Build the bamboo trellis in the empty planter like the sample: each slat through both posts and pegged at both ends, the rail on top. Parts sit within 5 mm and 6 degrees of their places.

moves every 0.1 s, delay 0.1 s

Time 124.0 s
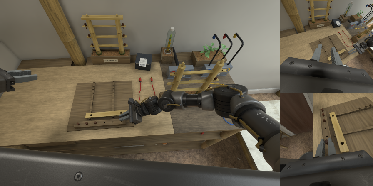C558 R472678321419559494492500600011e579604308 L395602335543562566584500446031e341551232 E505557

hold
hold
hold
R508496502500501500500
R518492503500502500500
R531486505500503500500
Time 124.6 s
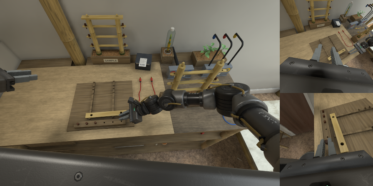C558 R473676321419559494492500600011e582603309 L395602335543562566584500446031e341551232 E505557

R540481506500504500500
R547477507500505500500
R549476508500505500500
R550476507500505500500e547476490
R550476508500505500500e546475487
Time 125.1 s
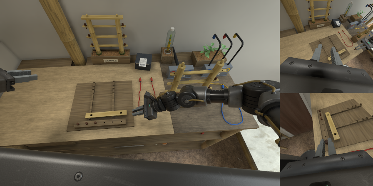C558 R493666325419559500500500600011e602595306 L395602335543562566584500446031e341551232 E505557

R550476508500505501500e545476484
R550476507500505501500
R551476508500506500500
R551476508500506500500
R550476508500505500500
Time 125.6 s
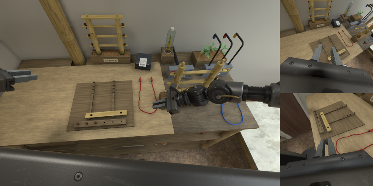C558 R520653329419559509510499599011e625582297 L395602335543562566584500446031e341551232 E505557

R549476508500505500500
R550476508499506500500
R551476508499506500500
R550476507500505500500e525476471
R550475508500505500500e522476472
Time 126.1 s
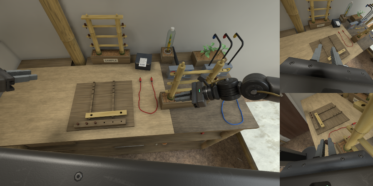C558 R546641333421559517521500598011e642571283 L395602335543562566584500446031e341551232 E505557

R550476508500505500500e519478473
R550477508500506500500
R550477508500506500500
R551476508500506500500
R550476508500505500500
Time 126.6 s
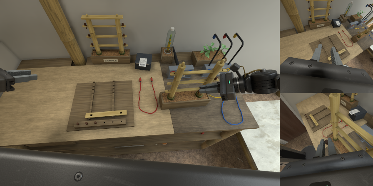C558 R572628337423559525530500595011e653560268 L395602335543562566584500446031e341551232 E505557

R550476508500505500500
R549477509500505500500
R544479511500505500500
R531486519500504500500
R515493526
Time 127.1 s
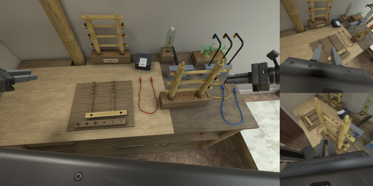C558 R597616342425558532539500592011e657554258 L395602335543562566584500446031e341551232 E505557

R503498526
R499500520
R499501510
hold
R501500499
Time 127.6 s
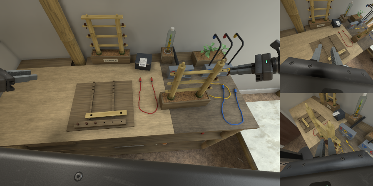C558 R601614352426558533540500591011e654554265 L395602335543562566584500446031e341551231 E505557

hold
hold
hold
hold
hold
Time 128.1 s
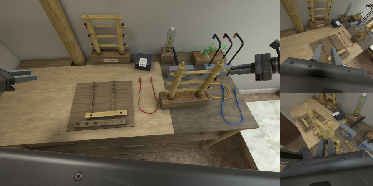C558 R601614352426558533541500591011e654554265 L395602335543562566584500446031e341551232 E505557

hold
R499500506e497497506
R498500514e494497513
R498500520
R498500520
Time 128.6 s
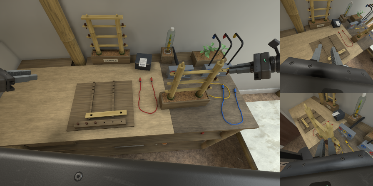C558 R600615355426558533541500591011e653553268 L395602335543562566584500446031e341551232 E505557

R498500516
R499500510
R500502505
R500504503
R500506502
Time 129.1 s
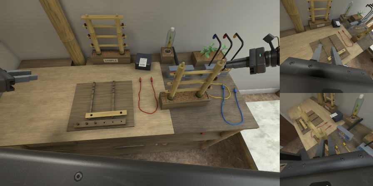C558 R600615362426558533541500591011e650554275 L395602335543562566584500446031e341551232 E505557

R500509501
R500512500
R500515499
R500517499
R501517500
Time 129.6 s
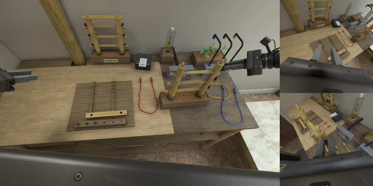C558 R600619363426558534540499591011e649556276 L395602335543562566584500446031e342551232 E505557

R501513500
hold
R500502499
R500499499
R500498500
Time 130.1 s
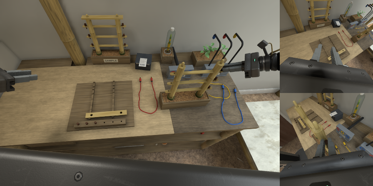C558 R600622362426558534541499591011e649557276 L395602335543562566584500446031e341551232 E505557

hold
R498499499
R497499499
R497500499
hold
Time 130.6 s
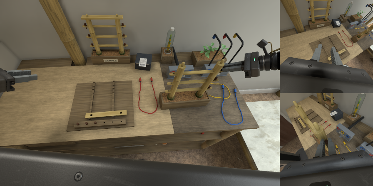C558 R599621362426559533541500591011e649557276 L395602335543562566584500446031e341551232 E505557

R500501500
hold
R500501500
hold
hold
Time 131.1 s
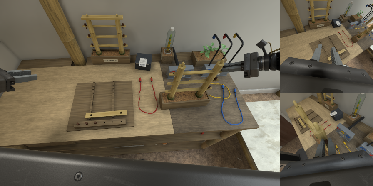C558 R599622362426558533541500591011e649557276 L395602335543562566584500446031e341551232 E505557

R500500500500500500510
R500500500500500500505
hold
hold
hold
R500500500
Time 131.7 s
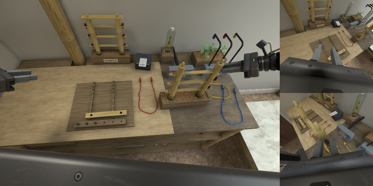C558 R599622362426558533541500591021e649557276 L395602335543562566584500446031e341551232 E505557

hold
hold
R501500499
R506498497
R511496493
R511495486
